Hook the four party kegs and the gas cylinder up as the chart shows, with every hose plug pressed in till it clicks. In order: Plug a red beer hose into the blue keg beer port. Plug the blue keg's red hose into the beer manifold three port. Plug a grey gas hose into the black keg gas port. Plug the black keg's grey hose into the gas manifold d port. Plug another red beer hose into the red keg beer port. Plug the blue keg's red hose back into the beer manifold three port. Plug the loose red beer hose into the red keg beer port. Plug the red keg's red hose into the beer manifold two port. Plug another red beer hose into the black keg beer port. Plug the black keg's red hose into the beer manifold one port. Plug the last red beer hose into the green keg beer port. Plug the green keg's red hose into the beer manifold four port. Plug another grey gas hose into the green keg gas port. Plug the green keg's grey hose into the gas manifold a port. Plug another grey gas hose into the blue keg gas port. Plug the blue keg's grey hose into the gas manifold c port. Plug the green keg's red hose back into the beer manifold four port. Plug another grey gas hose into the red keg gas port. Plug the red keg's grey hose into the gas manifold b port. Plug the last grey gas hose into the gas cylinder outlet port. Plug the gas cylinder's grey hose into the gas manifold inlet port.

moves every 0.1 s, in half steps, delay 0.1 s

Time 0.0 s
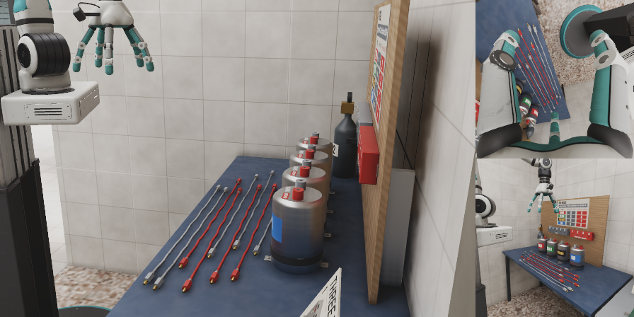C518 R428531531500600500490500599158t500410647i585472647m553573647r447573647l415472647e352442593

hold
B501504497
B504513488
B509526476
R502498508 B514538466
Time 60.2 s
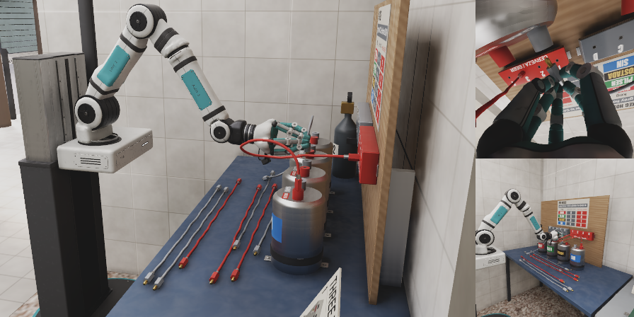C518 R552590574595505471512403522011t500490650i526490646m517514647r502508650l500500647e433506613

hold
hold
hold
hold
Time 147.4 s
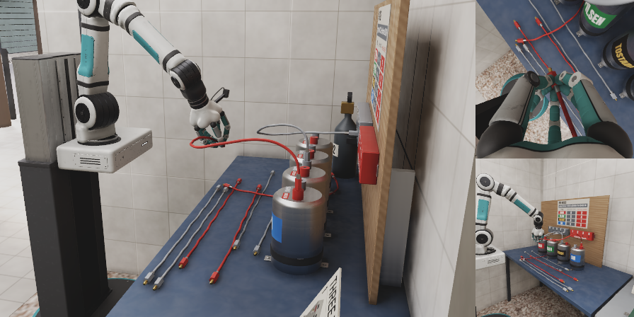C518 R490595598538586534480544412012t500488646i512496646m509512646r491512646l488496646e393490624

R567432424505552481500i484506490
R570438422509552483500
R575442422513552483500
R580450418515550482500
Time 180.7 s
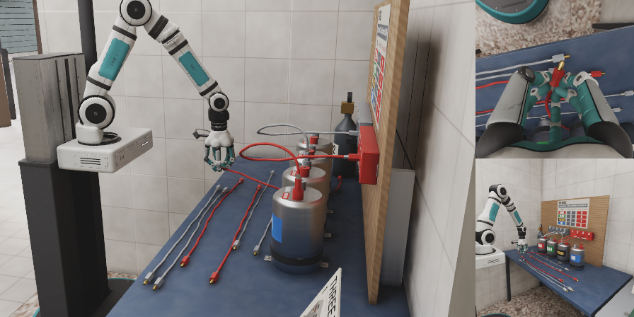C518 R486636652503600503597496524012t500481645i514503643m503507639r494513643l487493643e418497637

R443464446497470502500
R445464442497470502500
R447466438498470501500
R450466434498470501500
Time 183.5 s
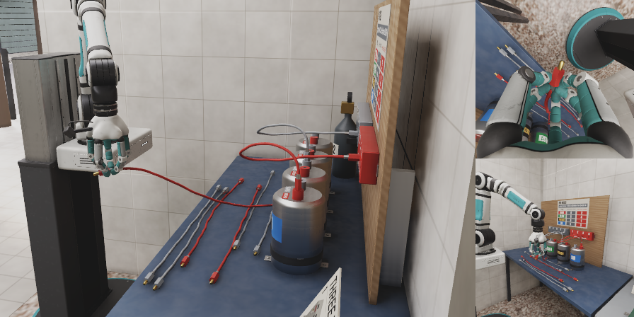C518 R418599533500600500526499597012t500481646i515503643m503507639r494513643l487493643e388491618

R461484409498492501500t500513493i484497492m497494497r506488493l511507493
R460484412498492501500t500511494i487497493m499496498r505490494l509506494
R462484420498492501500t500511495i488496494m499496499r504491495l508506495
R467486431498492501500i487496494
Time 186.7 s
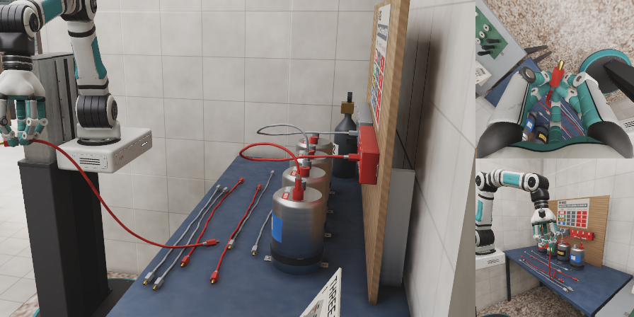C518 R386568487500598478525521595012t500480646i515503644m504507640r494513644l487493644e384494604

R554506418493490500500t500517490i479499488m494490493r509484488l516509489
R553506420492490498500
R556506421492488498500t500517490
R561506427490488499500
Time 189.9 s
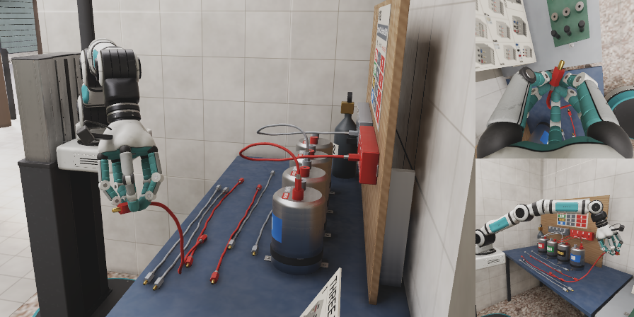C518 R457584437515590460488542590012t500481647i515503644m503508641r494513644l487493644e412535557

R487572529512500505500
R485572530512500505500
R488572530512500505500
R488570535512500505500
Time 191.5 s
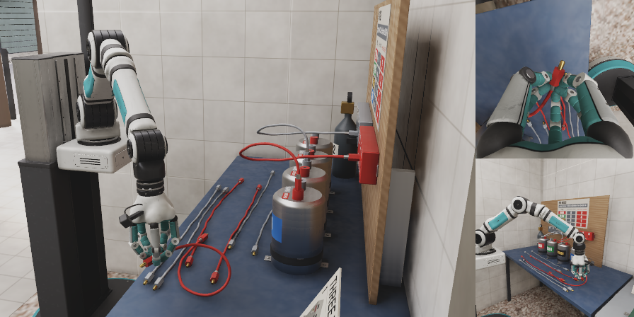C518 R458633481504600492476509597012t500481646i514503644m503507640r493512644l487493644e415523567

R520508578506490503500i485497493
R522506577506490503500
R522506577506488503500
R522508577505488501500
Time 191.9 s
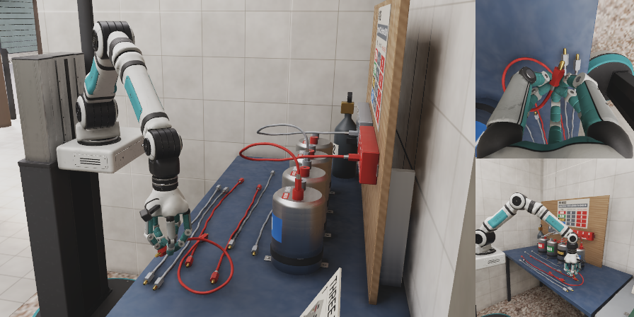C518 R463635498501600497468504595012t500481646i515503644m503508641r494513644l487493644e417518574

R520508574504488502500
R517506569504490502500
R512504548503492501500
R506502526
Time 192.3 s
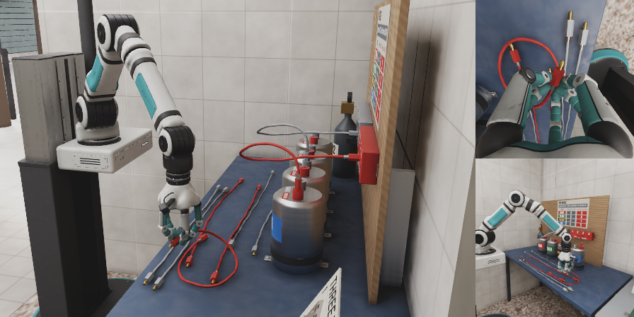C518 R467637514500600500460500592012t500481646i515503644m503508641r494513644l487493644e420513581

hold
hold
R498498501
hold
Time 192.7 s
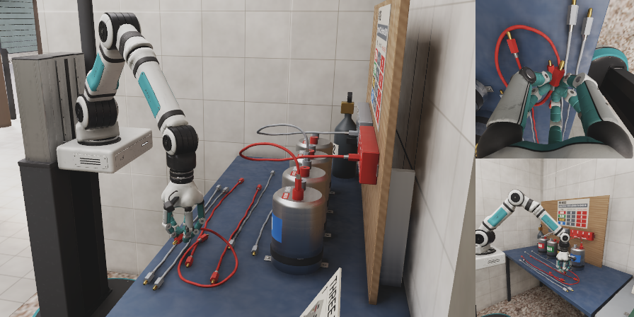C518 R468638518500600500458500591012t500481646i515503644m503508641r494513644l487493644e420513582

hold
hold
hold
hold
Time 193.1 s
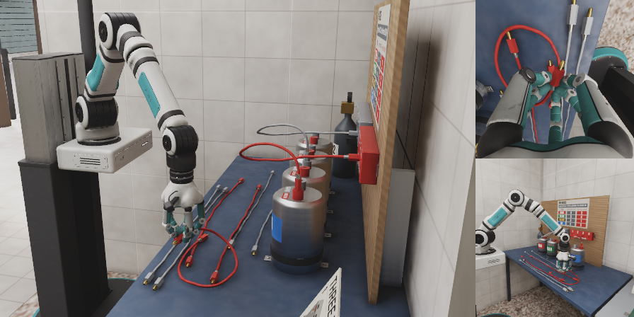C518 R468638518500600500458500591012t500481646i515503644m503508641r494513644l487493644e420513582

R500498500
hold
hold
hold
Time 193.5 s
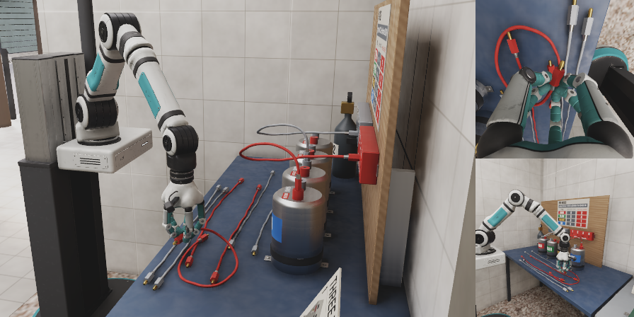C518 R468638518500600500458500591012t500481646i515503644m503508641r494513644l487493644e420513582

R497486502500508500500
R497472502500518500500
R495458503500528500500t500514493i484497492m497493497r506488492l512507493
R493448504500536500500t500515492i482498490m496492495r507486490l514508491
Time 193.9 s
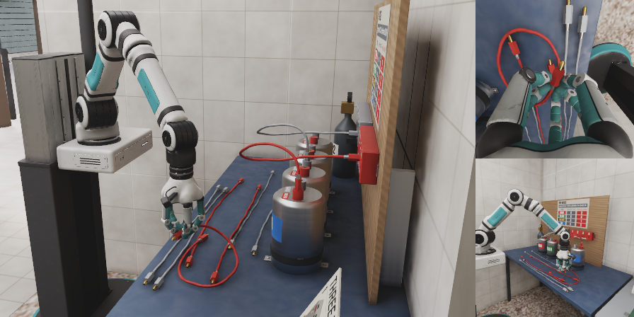C518 R468634518500600500467500594012t500481646i515503644m503508641r494513644l487493644e419512583

R493434504500546500500t500517490i480498488m495490493r509484488l516509489
R491424505500552500500t500518490i479499487m494489492r510483488l517509488
R492420507500556500500
R492420510500558500500
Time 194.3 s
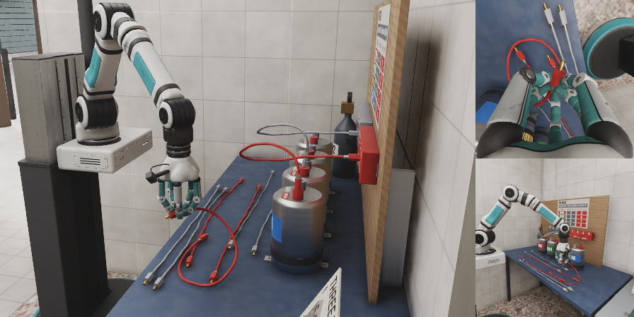C518 R467619518500600500503500600011t500481647i514503644m503507640r494512644l488493644e415506588

R493420516500556500500
R493418523500556500500
R495420535500556500500
R496424549500556500500
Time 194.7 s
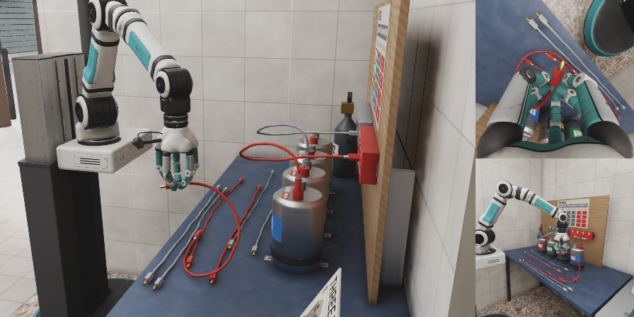C518 R465602522500600499546501589011t500481647i514503644m503507640r494512644l488493644e409500596

R497432567500556500500
R499440582500552500500
R504456593502548499500
R505468599501544497500
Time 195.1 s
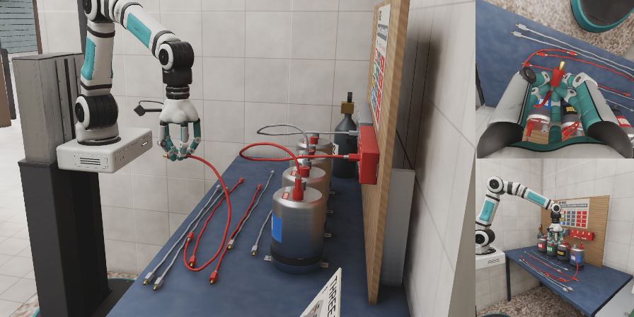C518 R465588538500600499577501563011t500481647i514503644m503507640r494512644l488493644e402494609

R506480601501540497500
R507486603502538499500
R507490603502536499500
R507492603502536499500
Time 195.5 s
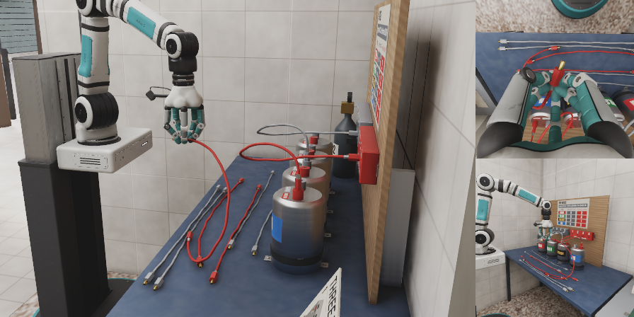C518 R467584560501600498593500536011t500481647i514503644m503507640r494512644l488493644e393491622

R510496603503534498500
R511498602503532498500
R513498601502530499500
R516500602502528499500
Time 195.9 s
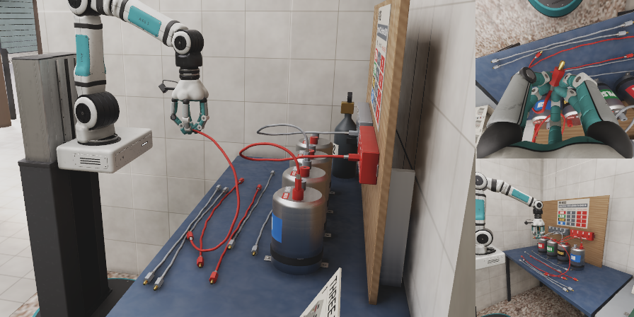C518 R469583583502600498599499511011t500481647i514503644m503507640r494512644l488493644e384490630

R518502601503528498500
R519502600503528498500
R521504599503526498500
R522506601504526500500
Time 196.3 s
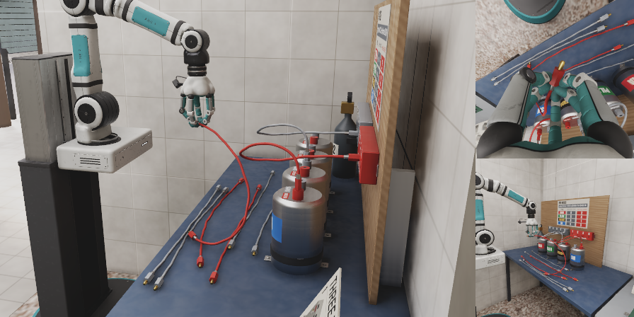C518 R473583606502600498599498490011t500481647i514503644m503507640r494512644l488493644e378490631

R524508600503526501500
R528508599503526501500
R528510599504528502500
R527510598504530502500
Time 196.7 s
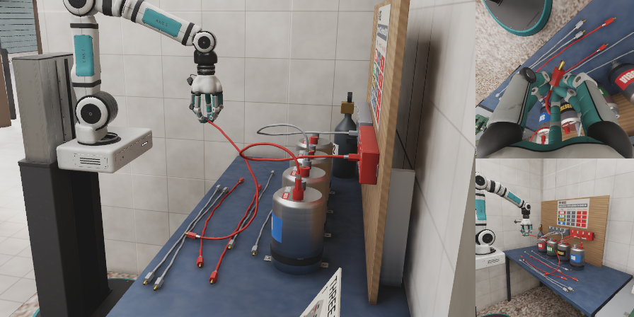C518 R479585628501600499595499469011t500481647i514503644m503507640r494512644l487493644e381490630

R530510598503530501500
R527512598503530501500
R526510592502530499500
R524508581502526499500
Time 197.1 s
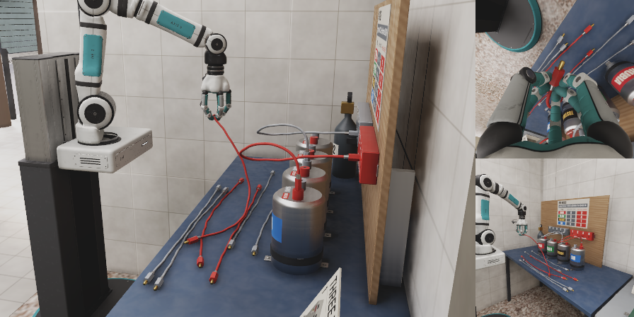C518 R484588650499600499585500448011t500481647i514503644m503507640r494512644l488493644e390490631

R515506556502518499500
R508504530502512499500
R502500511t500515492i482498490m496492495r507486490l514508491
Rt500513494i485497493m498495498r505489493l511507494
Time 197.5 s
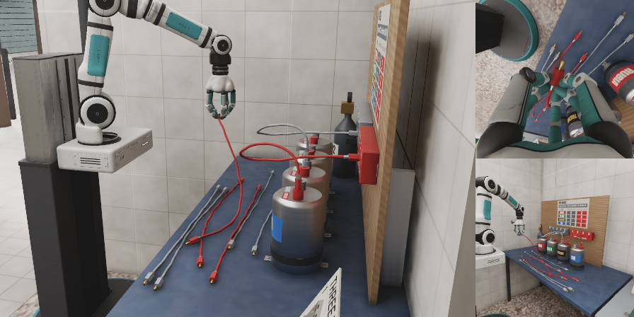C518 R488589661500600500578500438011t500481647i514503644m503507640r494512644l487493644e396491633

R499498498t500513493l511507493
Rm498494497
Rt500514493
hold
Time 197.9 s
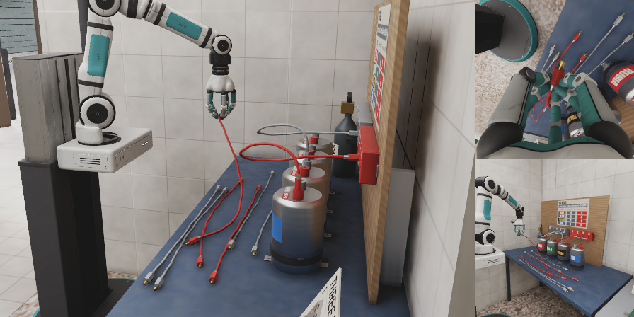C518 R488589661500600500578500438012t500481647i515503645m503507641r494513645l487493644e396491633

R498498497
hold
R498498497
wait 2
R506498499491500493500t500516492i481498490m496492495r507486491l514508491
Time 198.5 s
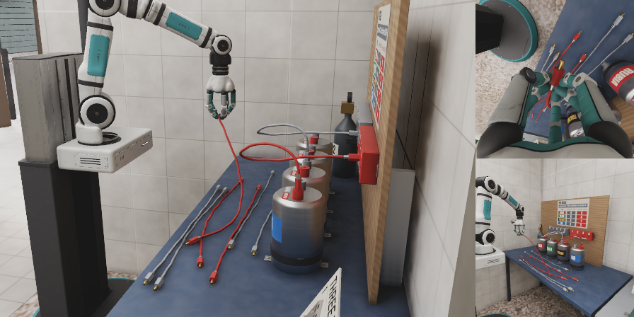C518 R488589661500600500578500438012t500481647i515503645m503507641r494513645l487493644e396491633

R517498497485502486500t500518489i478499487m494489492r509483487l517509488
R528496497478502474500t500519489r510483487l518509488
R538496498472502463500m494488492
R548494499473502453500t500520488i477500485m493487491r511481486l519510486
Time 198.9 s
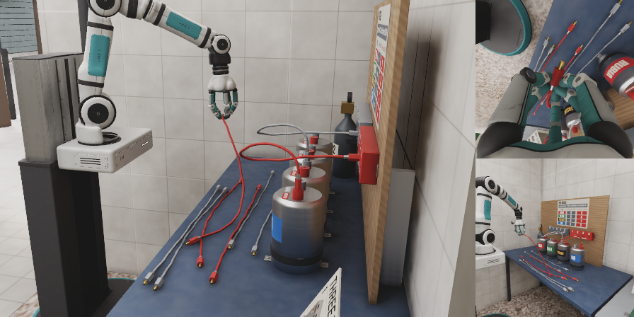C518 R492589660510599490577485438011t500481647i514503644m503507641r494512644l488493644e396491634

R556494497474500448500t500522486i474500482m491485488r512479483l522511483
R561492494475494450500t500524485i471501480m489483486r514477481l524512481
R566496494475486454500t500525484i470502479m489482485r515476479l525512480
R570498494470476464500
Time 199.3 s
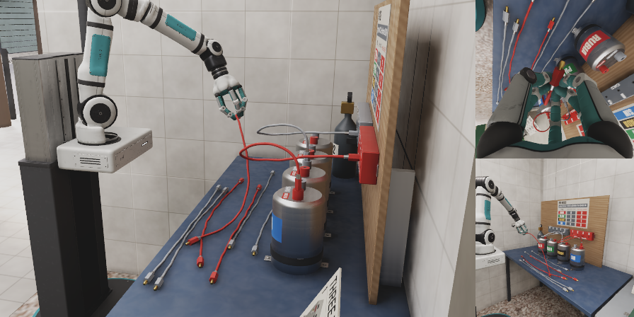C518 R505588659544585471565448445010t500481647i514503644m503507640r494512644l488493644e396491635

R569500492460470475500
R568498490454468481500
R567500488450468485500
R567500484449468488500
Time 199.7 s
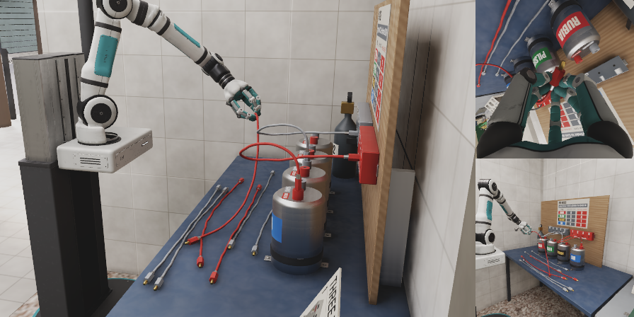C518 R522587657566565462560424476010t500481647i514504644m503507640r494512644l488492644e404493640

R567500484450468490500
R569500483450468490500
R571502482449468488500
R572504481449466488500
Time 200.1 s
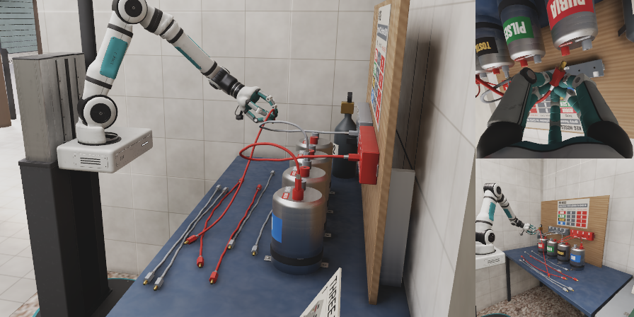C518 R537587654580544459555419520010t500481647i513504644m502506640r493511644l488492644e415497645

R576502479449466488500
R578504480452468489500
R578508480454468490500
R577512478463474489500
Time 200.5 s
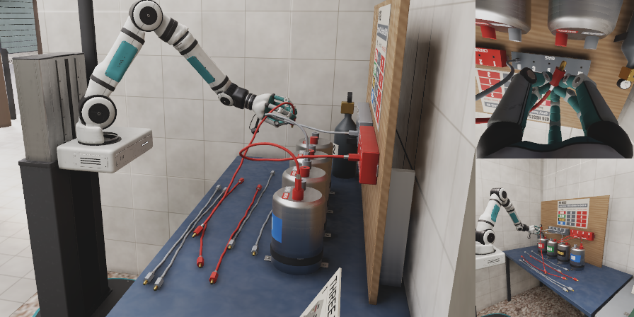C518 R555588651592523468539430560010t500481647i513504644m502506640r493511644l488491644e428503646

R568514478473484490500
R546510484485492495500
R523504491494496497500
R509498495
